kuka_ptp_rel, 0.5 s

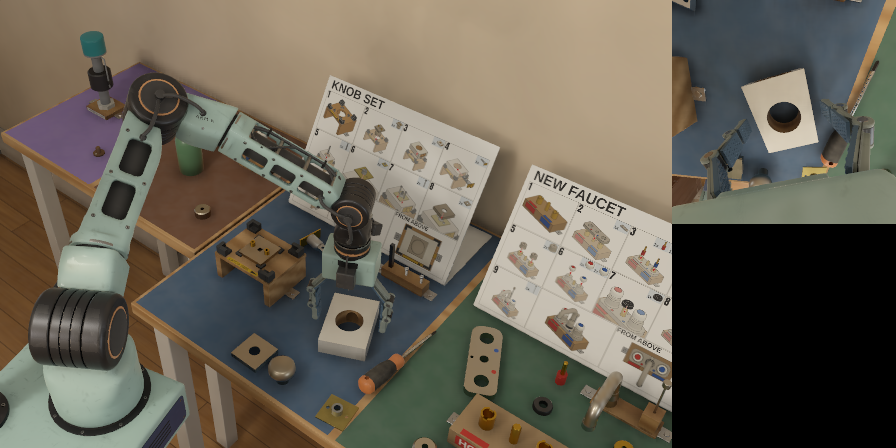R joints 161 -65 113 108 69 62 91, 446 -225 841, -1 0 -100, 18 -98 0, 116. Torso joints 356. Base. Camera -475 -615 1963, 68 31 -66, 42 -91 1

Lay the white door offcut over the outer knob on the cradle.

PTP_REL {A1 0.55, A2 -1.04, A3 1.20, A4 -0.09, A5 1.30, A6 -0.91, A7 -0.59}
